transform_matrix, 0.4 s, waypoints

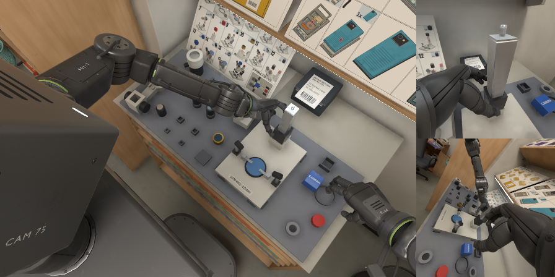R 407 -232 270, 9 25 -96, 35 90 26, 42, tips 13 12 104, 20 67 105, 6 67 105, -9 34 55, -18 33 50. L 547 -2 127, 2 -64 -77, -100 -2 -1, 64, tips 12 -2 105, 20 -78 106, 5 -78 106, -9 -34 52, -18 -33 46. Base. Camera 144 -141 883, 28 32 -91, 68 -73 -5
right matrix: -0.932 0.351 0.091 0.407 0.362 0.899 0.247 -0.232 0.005 0.263 -0.965 0.270; gripper: 0.042; thumb: 0.013 0.012 0.104; index: 0.020 0.067 0.105; middle: 0.006 0.067 0.105; ring: -0.009 0.034 0.055; little: -0.018 0.033 0.050
left matrix: 0.010 -1.000 0.018 0.547 -0.766 -0.019 -0.643 -0.002 0.643 -0.008 -0.766 0.127; gripper: 0.064; thumb: 0.012 -0.002 0.105; index: 0.020 -0.078 0.106; middle: 0.005 -0.078 0.106; ring: -0.009 -0.034 0.052; little: -0.018 -0.033 0.046
base: 0.000 0.000 0.000

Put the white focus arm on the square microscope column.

right matrix: -0.930 0.358 0.083 0.407 0.367 0.897 0.246 -0.232 0.014 0.259 -0.966 0.270; gripper: 0.043; thumb: 0.013 0.013 0.104; middle: 0.006 0.068 0.105; little: -0.018 0.033 0.049
left matrix: -0.167 -0.986 -0.011 0.527 -0.917 0.160 -0.367 0.048 0.363 -0.051 -0.930 0.147; gripper: 0.074; thumb: 0.012 0.004 0.105; index: 0.020 -0.083 0.106; middle: 0.005 -0.083 0.106; ring: -0.009 -0.034 0.053; little: -0.018 -0.033 0.047
